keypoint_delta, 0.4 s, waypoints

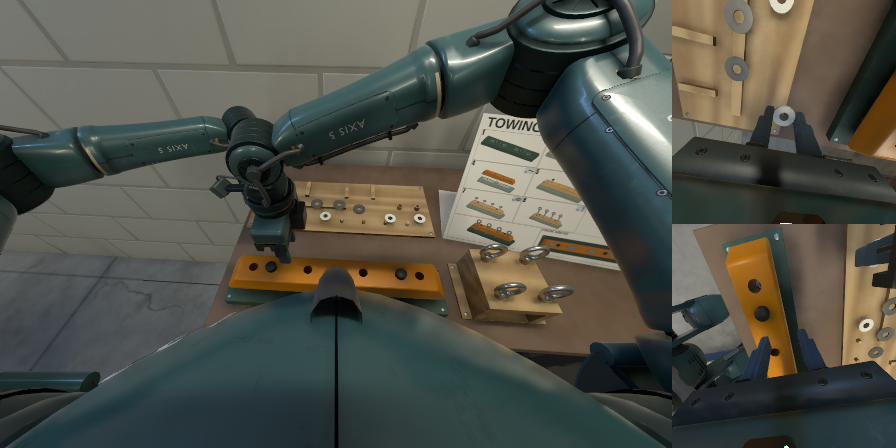R -94 367 231, 0 100 0, 4 0 100, 38. L -160 415 372, 0 100 0, -6 0 -100, 28. Base. Head 0 52. Camera 1337, 0 79 62, 100 0 0

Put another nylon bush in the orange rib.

R608527571504500496496500505 L434469433500500507499501490 B500500500 E501500
